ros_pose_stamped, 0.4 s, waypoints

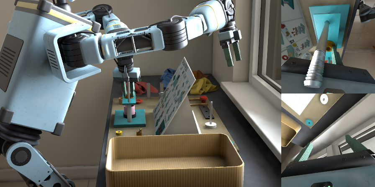R 652 -412 312, 13 -22 -97, 86 52 -1, 110. L 374 -46 140, 18 18 -97, -71 71 0, 24. Base. Camera -489 -1592 654, 49 82 -28, 85 -52 -3
right_pose: {position: {x: 0.6524, y: -0.4117, z: 0.3125}, orientation: {x: 0.486, y: 0.864, z: -0.067, w: 0.113}}
right_gripper: {position: 0.1100}
left_pose: {position: {x: 0.3736, y: -0.0464, z: 0.1396}, orientation: {x: -0.379, y: 0.916, z: 0.051, w: 0.121}}
left_gripper: {position: 0.0241}
base: {forward: 0.0000, left: 0.0000, turn_left: 0.000}

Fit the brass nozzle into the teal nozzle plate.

right_pose: {position: {x: 0.6521, y: -0.4119, z: 0.3124}, orientation: {x: 0.486, y: 0.864, z: -0.066, w: 0.113}}
left_pose: {position: {x: 0.3735, y: -0.0464, z: 0.1389}, orientation: {x: -0.379, y: 0.916, z: 0.051, w: 0.120}}
left_gripper: {position: 0.0361}
